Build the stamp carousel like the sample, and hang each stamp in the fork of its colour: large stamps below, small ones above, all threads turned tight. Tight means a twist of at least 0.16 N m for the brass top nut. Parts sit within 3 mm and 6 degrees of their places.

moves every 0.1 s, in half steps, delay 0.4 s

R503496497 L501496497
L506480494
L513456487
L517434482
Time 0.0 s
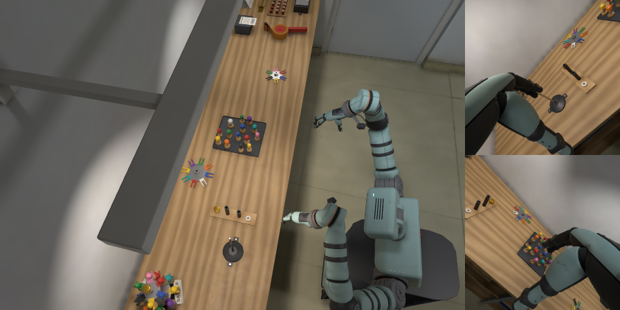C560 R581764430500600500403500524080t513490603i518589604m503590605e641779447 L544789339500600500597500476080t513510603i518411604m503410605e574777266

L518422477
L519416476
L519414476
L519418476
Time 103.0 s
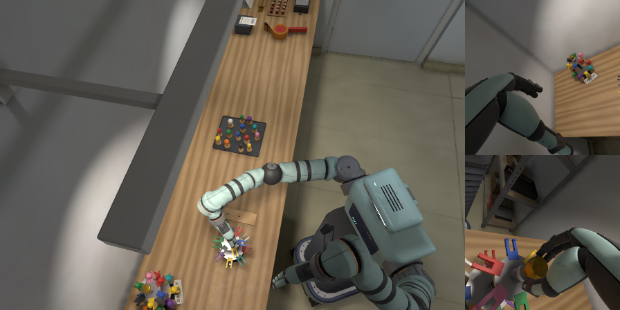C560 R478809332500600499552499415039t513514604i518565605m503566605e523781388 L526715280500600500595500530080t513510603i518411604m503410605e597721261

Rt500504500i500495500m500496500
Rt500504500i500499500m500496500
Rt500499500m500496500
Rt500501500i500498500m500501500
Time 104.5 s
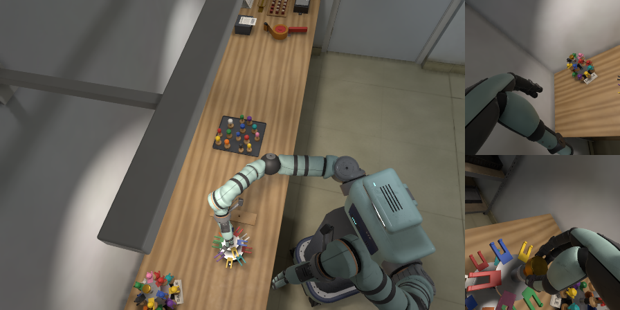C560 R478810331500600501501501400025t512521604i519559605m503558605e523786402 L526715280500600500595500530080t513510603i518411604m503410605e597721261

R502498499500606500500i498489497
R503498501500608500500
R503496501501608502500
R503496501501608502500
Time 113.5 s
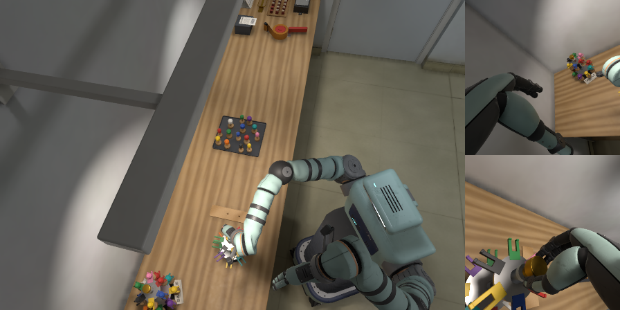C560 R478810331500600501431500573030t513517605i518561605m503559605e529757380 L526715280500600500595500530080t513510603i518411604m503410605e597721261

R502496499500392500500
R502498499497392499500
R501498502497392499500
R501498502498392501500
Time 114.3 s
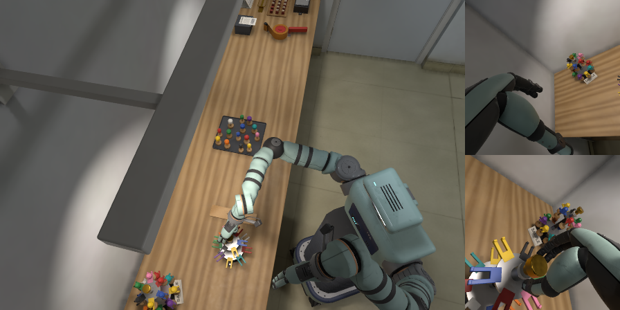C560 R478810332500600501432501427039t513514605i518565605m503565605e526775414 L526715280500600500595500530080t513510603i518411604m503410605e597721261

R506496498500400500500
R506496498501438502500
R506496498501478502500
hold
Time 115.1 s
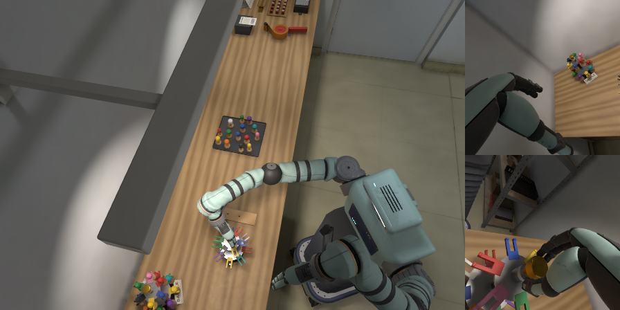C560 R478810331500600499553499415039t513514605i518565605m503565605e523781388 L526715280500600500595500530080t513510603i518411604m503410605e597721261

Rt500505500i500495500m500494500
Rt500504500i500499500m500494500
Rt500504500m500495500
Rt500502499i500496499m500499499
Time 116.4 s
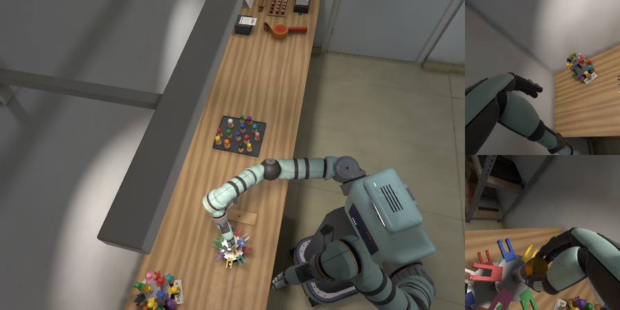C560 R478810331501600501522501402025t512521604i518559605m503558605e523787399 L526715280500600500595500530080t513510603i518411604m503410605e597721261

R501498502500606500500
R501498504501608502500
R501498504501608502500
R501498504500608500500
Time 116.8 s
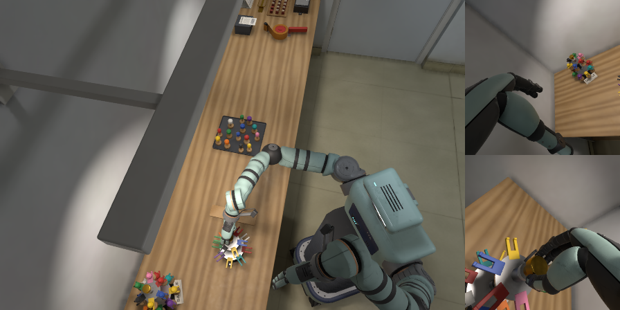C560 R478810331500600501444501417025t512521604i519559605m504559605e525783413 L526715280500600500595500530080t513510603i518411604m503410605e597721261

R501496504500608500500
R503496501503606501500
R503496503503606501500
R501496504501608502500
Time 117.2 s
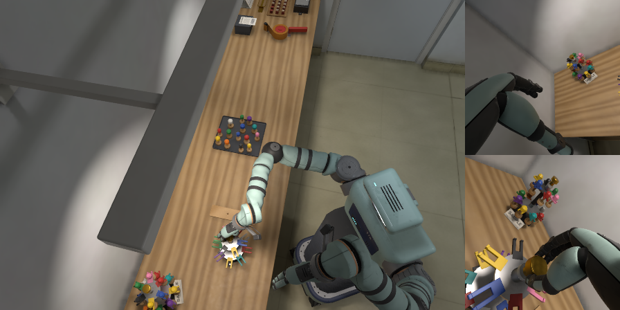C560 R478810331501600500401501483025t513521604i519559605m504558605e525773407 L526715280500600500595500530080t513510603i518411604m503410605e597721261

R501498504501600502500e531472386 Le494502502
R503496503501560502500
R503494503501520502500t503514497m500498499
R501496504500504500500
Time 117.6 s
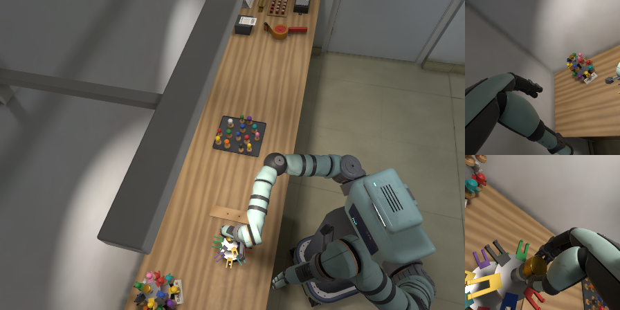C560 R478810331501600500420501560025t513520604i519558605m504557605e527762387 L526715280500600500595500530080t513510603i518411604m503410605e597721261

hold
R503496503
Rt503511498i499495499
R501496504500496500500t501503500i500498500m500499500
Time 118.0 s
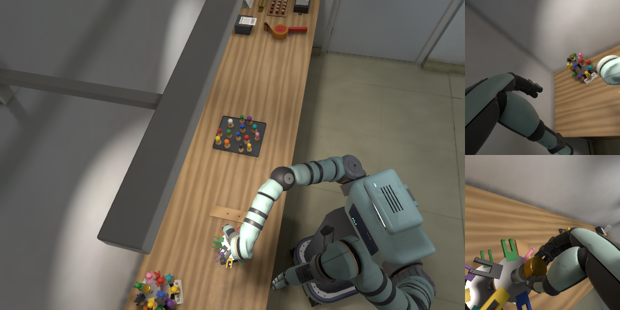C560 R478810331500600500457500590025t512520604i519558605m504557605e531758372 L526715280500600500595500530080t513510603i518411604m503410605e597721261

R503496503500494500500t500499500i500501500m500501500
R503498503500494500500t500499500
R503498503500488500500t499498500i500502500m500502500
R503498501500454500500t499498500i500502500m500503500
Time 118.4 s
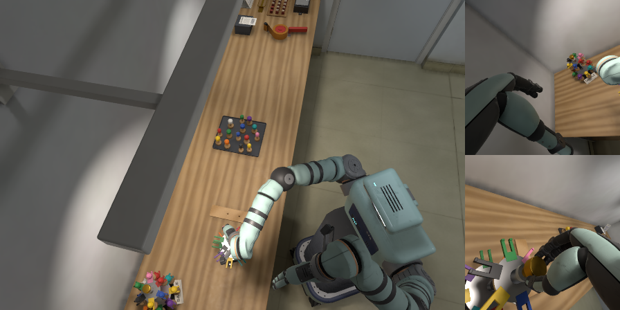C560 R478810331500600500457500590025t512520604i519558605m504557605e531758371 L526715280500600500595500530080t513510603i518411604m503410605e597721261

R503498501497416499500t500495500i500506500m500507500
R501498504497400499500t500497500
R501498504498398501500t501498500i499504500
R503496503500398500500
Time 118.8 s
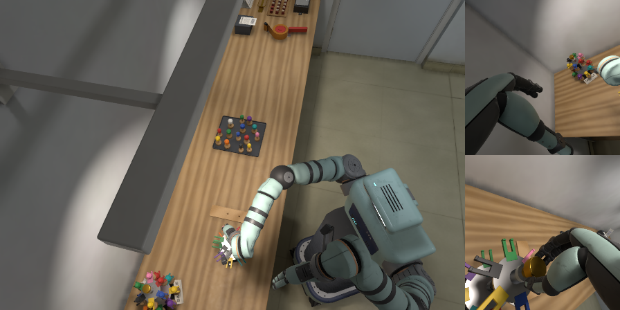C560 R478810332500600501451499587029t512517605i519559605m504558605e531758373 L526715280500600500595500530080t513510603i518411604m503410605e597721261

R503496501500398500500
R502498499497396499500
R502498499499396498500
R501498502500396500500
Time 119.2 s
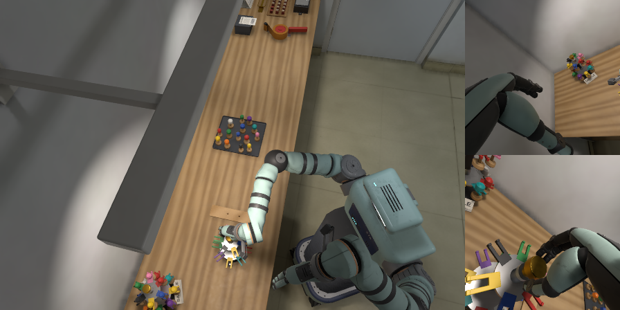C560 R478810332500600500406500535038t512514605i519565605m504564605e526762394 L526715280500600500595500530080t513510603i518411604m503410605e597721261

R501498502497398499500
R502498499497398499500
R502498499497398499500
R502498499499396498500
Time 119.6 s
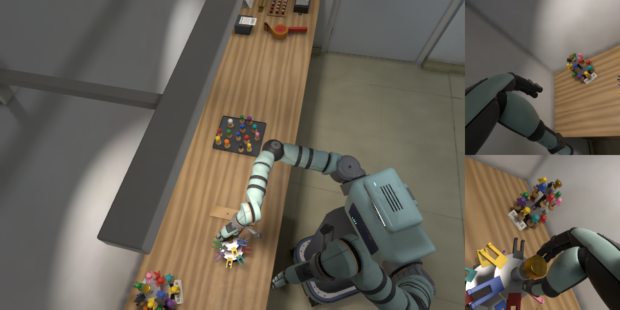C560 R478810332500600501413501450039t512514605i518565606m504565605e526775413 L526715280500600500595500530080t513510603i518411604m503410605e597721261

R502498499500396500500
R503498497498396501500
R505496496498404501500
R506496498501440502500
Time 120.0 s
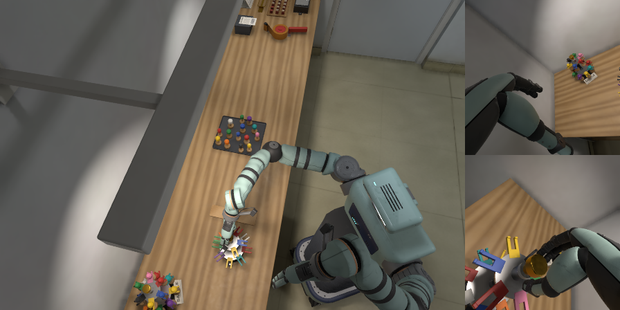C560 R478810332500600501473501404039t512513605i518565606m504565605e524784409 L526715280500600500595500530080t513510603i518411604m503410605e597721261

hold
hold
hold
Rt500504500i500497500m500498500
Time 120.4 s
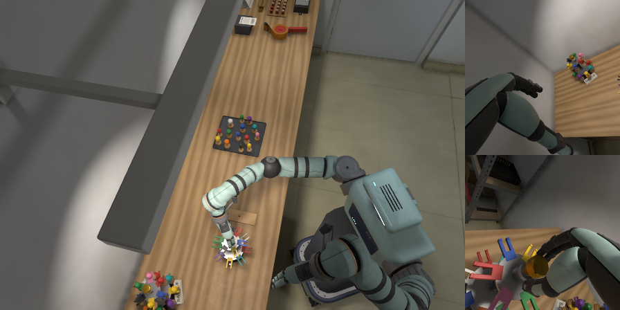C560 R478810332501600499539499408039t512513605i518565606m504565605e523784394 L526715280500600500595500530080t513510603i518411604m503410605e597721261

Rt500506500i500495500m500495500
Rt500506500i500495500
Rt500505500i500494500m500495500
Rt500504500i500499500m500495500
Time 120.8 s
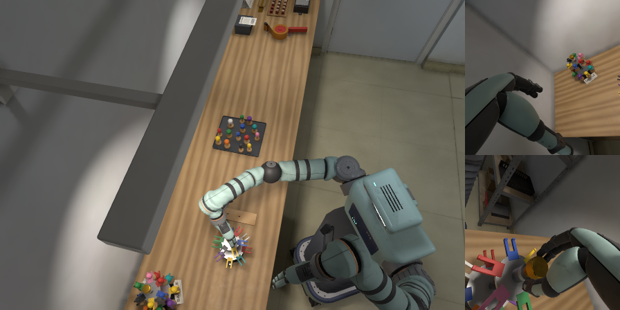C560 R478810332500600500547500412039t512513605i518565606m504565605e523783391 L527715280500600500595500530080t513510603i518411604m503410605e597721261

Rt500501500m499500500
Rt500504499i500495499m500499500
Rt501509498i500491498m500498499
R503498501500506500500m500497499
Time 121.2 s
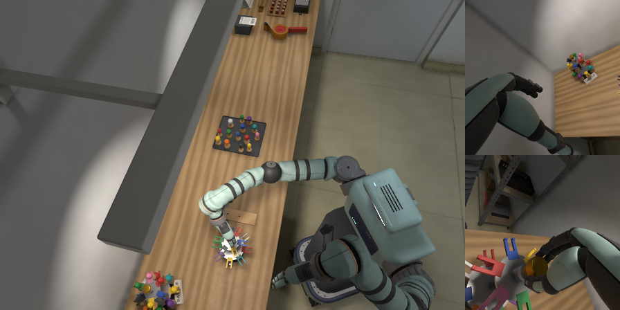C560 R478810332500600500547500412028t513520605i518561606m504560605e523783391 L526715280500600500595500530080t513510603i518411604m503410605e597721261

R503498501500544500500t501509498i499491498m500495499
R503498501500586500500t501510498
R503496503500604500500t501511497i499491498
R501496504500606500500t501513497i499490498
R501498502498608501500m501495498
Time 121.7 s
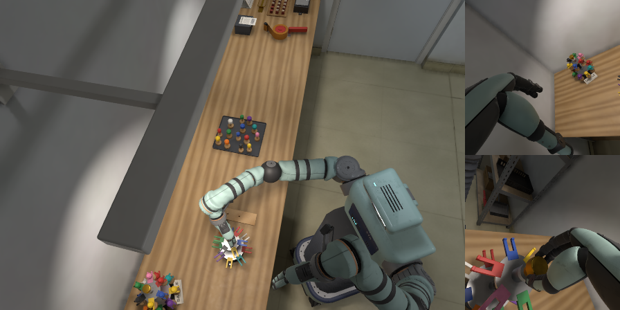C560 R478810331500600500541500409025t513521604i519559605m503559605e523783391 L526715280500600500595500530080t513510603i518411604m503410605e597721261

R503498501498608501500i499489497
R503498501500606500500
R501498502500606500500
R501496504501608502500
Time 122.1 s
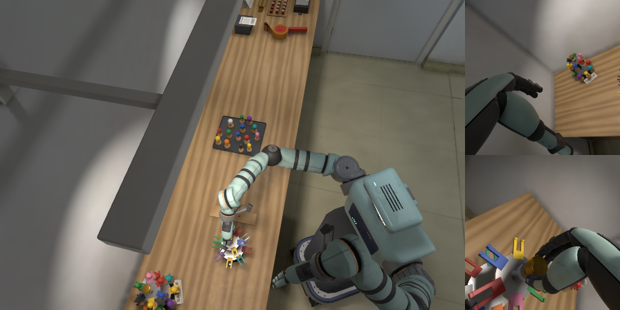C560 R478810332501600501466501406025t513522604i518560606m503559605e525783410 L526715280500600500595500530080t513510603i518411604m503410605e597721261

R501496504501608502500
R501498502501608502500
R501496504501608502500
R501496504501606502500
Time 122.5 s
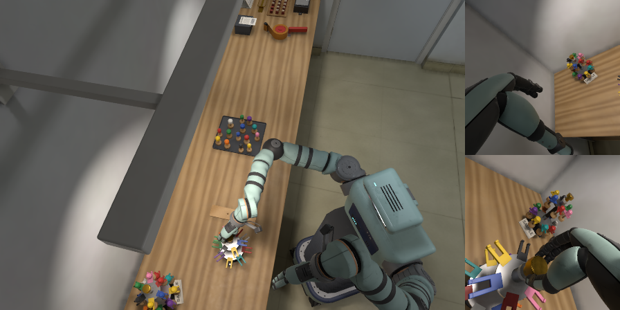C560 R478810331501600500409501459025t513521604i518559605m504558605e526773412 L526715280500600500595500530080t513510603i518411604m503410605e597721261

R501496504503606501500
R501496504502608499500
R503498503501600502500t500514496i499491498m500498499
R503496503501560502500
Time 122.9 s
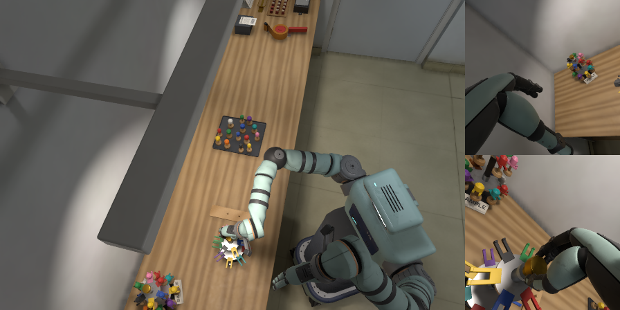C560 R478810331501600500412501548025t513520605i518558605m504557605e527761390 L526715280500600500595500530080t513510603i518411604m503410605e597721261

R504496505499520503500
hold
R504496505500500500500
hold
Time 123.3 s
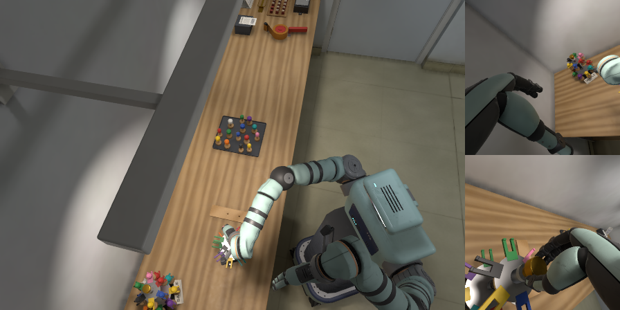C560 R478810331501600501459500591025t512520605i518558605m504557605e531758372 L526715280500600500595500530080t513510603i518411604m503410605e597721261

Rt502515496i499492498m500498500
R503496503500500500500
hold
hold
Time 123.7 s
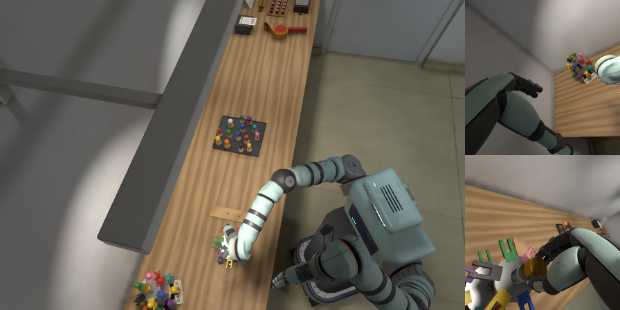C560 R478810331500600500463500593025t512520604i518557605m504557604e532758369 L526715280500600500595500530080t513510603i518411604m503410605e597721261

hold
R504496505498496501500t502513497i499493498
R504496505498494501500t501505499i500497499m500499500
R503498503500492500500t499500500i500501500m500501500
R503498503499486498500t500499500i500501500
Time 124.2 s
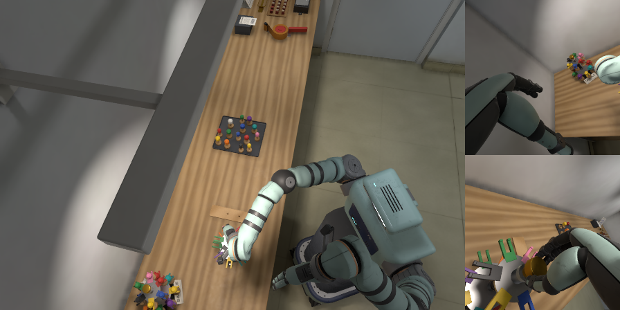C560 R478810331500600501463499593025t512520604i518558605m504557605e532758369 L526715280500600500595500530080t513510603i518411604m503410605e597721261

R502498506499452498500t500499500i500502500m500502500
R503498503500412500500t500498500i500502500m500503500
R503498503498394501500t499496500i500505500m500505500
R501496504497392499500t500495500i500505500m500505500
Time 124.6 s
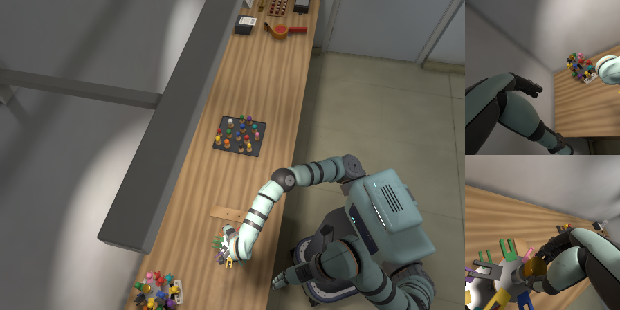C560 R478810331500600501459500591027t512519605i518559605m504558605e531758371 L526715280500600500595500530080t513510603i518411604m503410605e597721261

R501496502497392499500t500497500m500504500
R502498499498392501500
R504498499498392501500
R503496501498390501500i499500500
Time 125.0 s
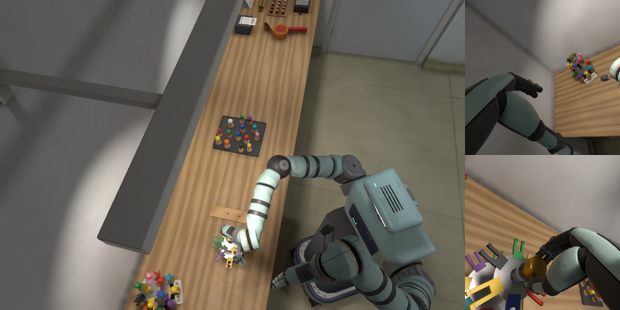C560 R478810332500600501418500557032t512516605i518561605m504561605e528759387 L526715280500600500595500530080t513510603i518411604m503410605e597721261

R503494501498390501500
R503496501498392501500
R500496500498392501500
R500496500497392499500
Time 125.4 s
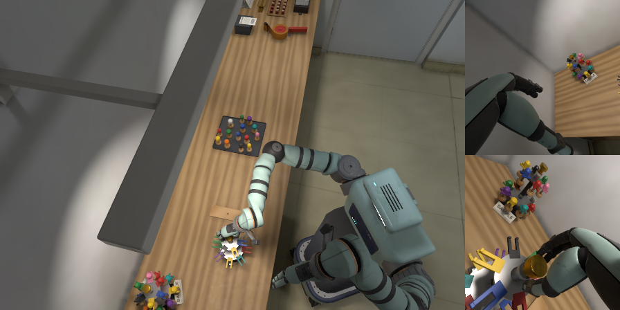C560 R478810332501600501402501479039t512513605i518565605m504565605e526769407 L526715280500600500595500530080t513510603i518411604m503410605e597721261

R502498499499392498500
R501498497500392500500
R503496497498392501500
R506494498498400501500
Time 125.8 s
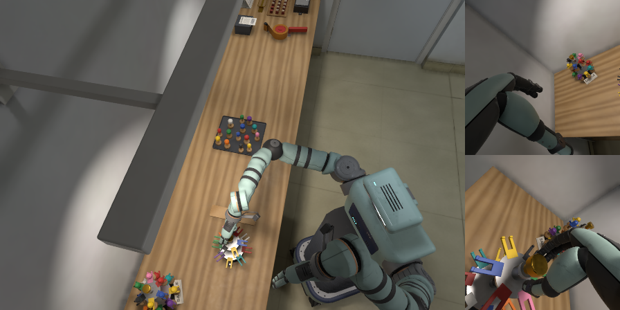C560 R478810332500600501449501414039t512513605i517565605m504565605e526779414 L526715280500600500595500530080t513510603i518411604m503410605e597721261

R506496498501438502500e502490406
R506498498501478502500
hold
hold
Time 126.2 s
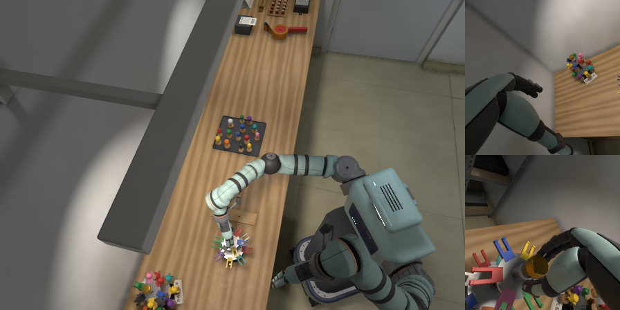C560 R478810332501600500537499407039t512513605i517565605m504565605e523783392 L526715280500600500595500530080t513510603i518411604m503410605e597721261

Rt500503500i500497500m500498500
Rt500506500i500495500m500495500
hold
Rt500505500i500495500m500496500
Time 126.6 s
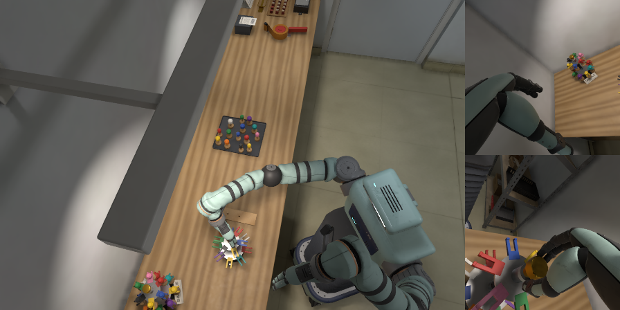C560 R478810331500600499554499416039t512513605i517565605m504565605e523783387 L526715280500600500595500530080t513510603i518411604m503410605e597721261

Rt500505500i501500500m500496500
Rt500505500i500501500m500496500
Rt500501500i500499500m500501500
Rt501506498i500495499m500499499
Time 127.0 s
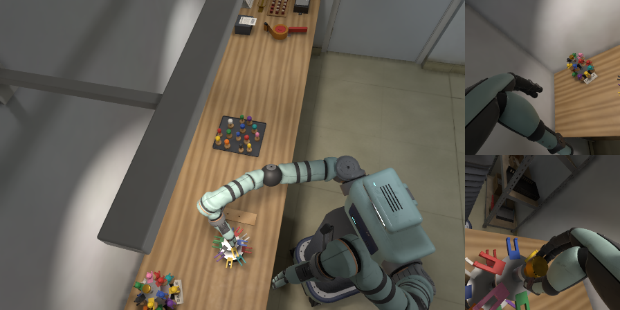C560 R478810332500600499554499416031t512517605i517561605m504561605e523783387 L526715280500600500595500530080t513510603i518411604m503410605e597721261

Rt501511497i500491498m500496498
Rt501513496i500490498m500494498
R505496503500508500500t501510497i499492498m500496499
R505496503502546499500t501508498i499494499
R503496501502586499500t501509498
R503496503501604502500t501511498i500493499
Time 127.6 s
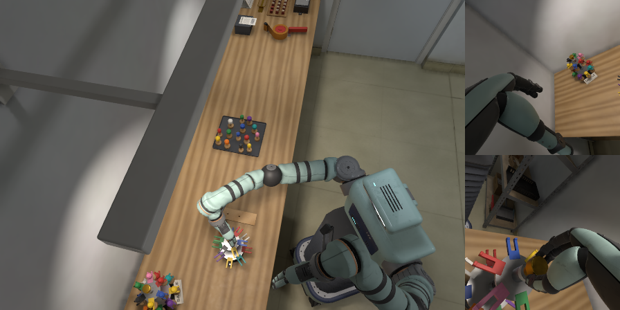C560 R478810332500600500554500416026t513521604i518560605m503559605e523783387 L526715280500600500595500530080t513510603i518411604m503410605e597721261

R503496503499606503500t501512497i500492498m500496499
R503496501498606501500i499490498
R503498501498608501500m500494499
R503498501498608501500i499490498
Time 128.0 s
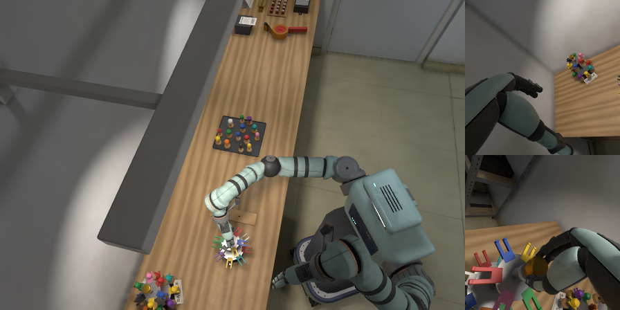C560 R478810332500600501513501401025t512521604i518560605m503559605e523786399 L526715280500600500595500530080t513510603i518411604m503410605e597721261

R501496502498606501500
R501496502500608500500
R501496502501608502500
R501496502501608502500t500510498i499492498m501497499
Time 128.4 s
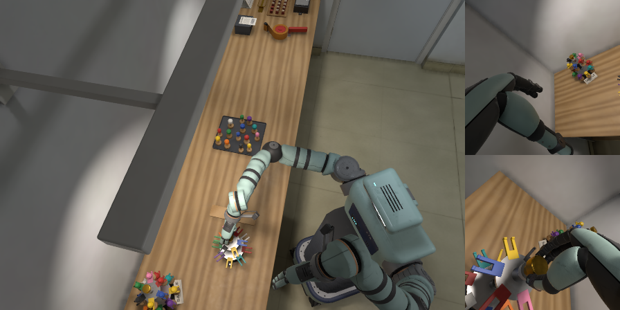C560 R479810332500600501437501422025t512522604i518560605m503559605e525782414 L526715280500600500595500530080t513510603i518411604m503410605e597721261

R501496502500608500500t500508498i499494498m501498499
R501496502500606500500i499494499
R503496501503606501500t501510498
R503496503503608501500t501512497i499494499
